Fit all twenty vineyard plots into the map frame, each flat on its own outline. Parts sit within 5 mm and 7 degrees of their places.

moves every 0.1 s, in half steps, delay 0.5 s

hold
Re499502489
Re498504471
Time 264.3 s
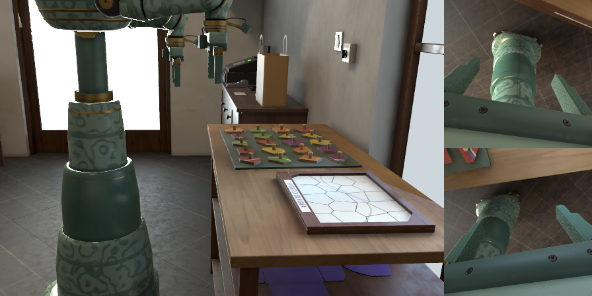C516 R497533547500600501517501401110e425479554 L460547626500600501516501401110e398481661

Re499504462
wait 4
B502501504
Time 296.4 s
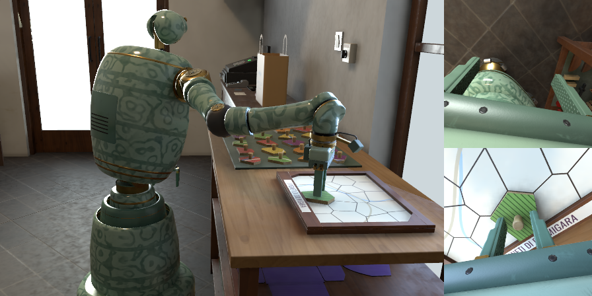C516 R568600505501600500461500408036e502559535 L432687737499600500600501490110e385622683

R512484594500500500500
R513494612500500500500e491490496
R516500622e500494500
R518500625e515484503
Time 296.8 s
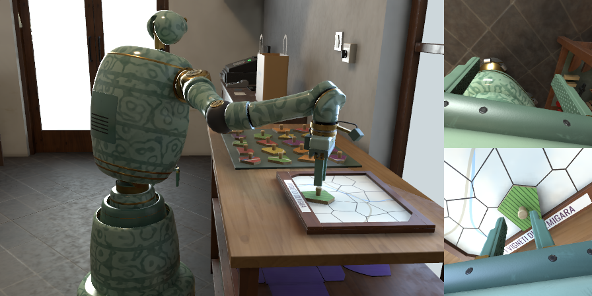C516 R568592508501600500461500408036e502556534 L432687737499600500600501490110e385623683

R518500628e526480506
R517498626e533484509
R517500626e546486515
R518500628e549486518
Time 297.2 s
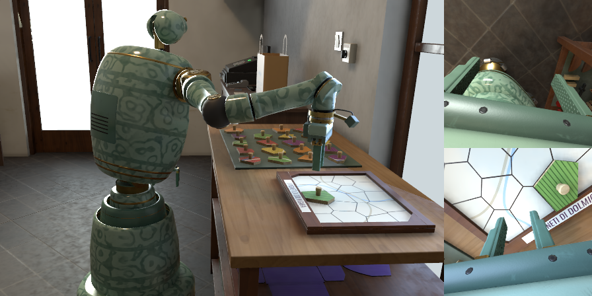C516 R571590529501600499461499408036e499552533 L432687737499600500600501490110e385622683

R518498628502500499500e557486523
R517498626e566486531
R518500628e573490539
R519500627e578494548
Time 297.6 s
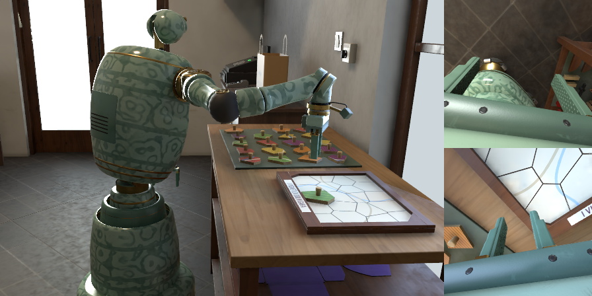C516 R574590555501600499461500408036e504549534 L432687737499600500600501490110e385622684

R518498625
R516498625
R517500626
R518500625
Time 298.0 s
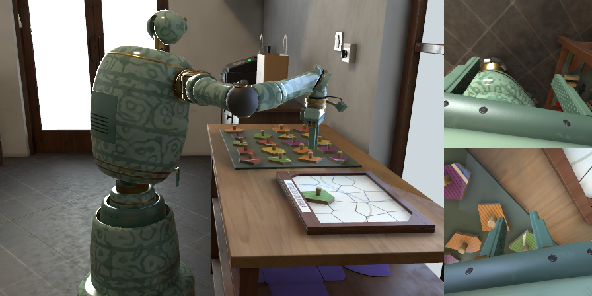C516 R577590581501600499461500408036e516546539 L432687737499600500600501490110e385623683

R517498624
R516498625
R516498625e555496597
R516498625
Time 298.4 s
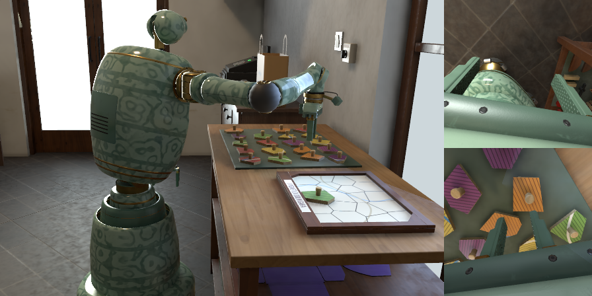C516 R581590608500600499461500408036e533544551 L432687737499600500600501490110e385622683

R518498625
R517502624
R518504625
R517506624
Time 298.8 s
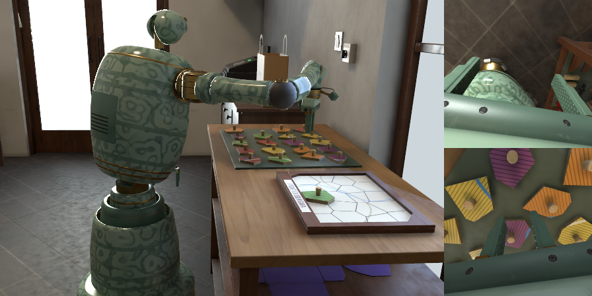C516 R584590634500600499461500408036e548545569 L432687737499600500600501490110e385623683

R517510624
R518514621
R516514606
R514512589
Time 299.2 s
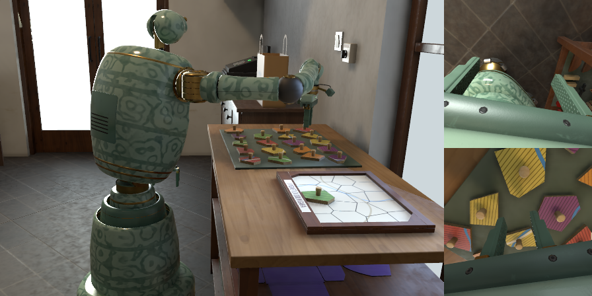C516 R588590661500600499461499408036e557544592 L432687737499600500600501490110e385622684

R511508560
R507506537
R505502513
R504498502502500499500
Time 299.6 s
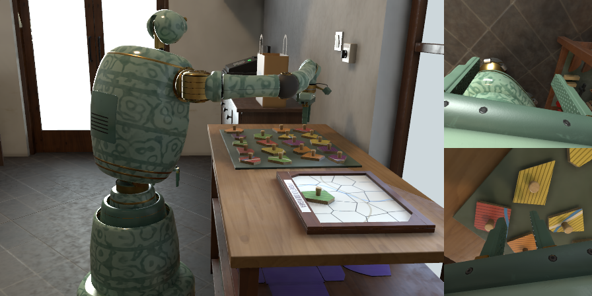C516 R591593687500600499461499408036e558545619 L432687737499600500600501490110e385622684

hold
hold
R499508498
R499516498
